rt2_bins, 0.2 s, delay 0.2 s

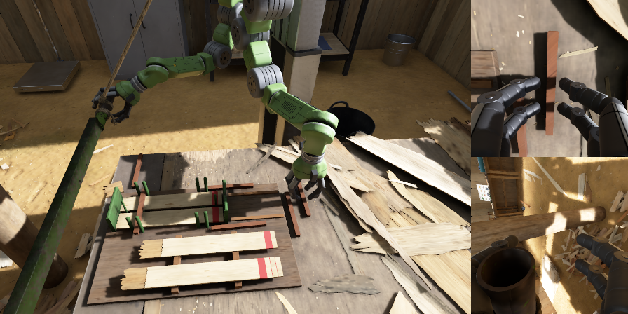R 611 -14 818, 87 4 -50, -50 -2 -87, 72, tips 18 -46 146, 18 42 147, -18 42 147, -18 -45 146. L 47 515 744, 0 -1 -100, -97 22 -1, 22, tips 18 19 146, 18 -19 147, -18 -19 147, -18 19 147. Base. Camera 413 994 1438, -21 -69 -69, -95 30 0

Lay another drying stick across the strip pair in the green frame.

0 128 128 128 128 128 128 109 128 128 128 128 128 128 128 128 128 128 128 128 128 128 128 128 128 128 211 128 128 128 128 128 128 128 128 128 128 128 128 128 128 128
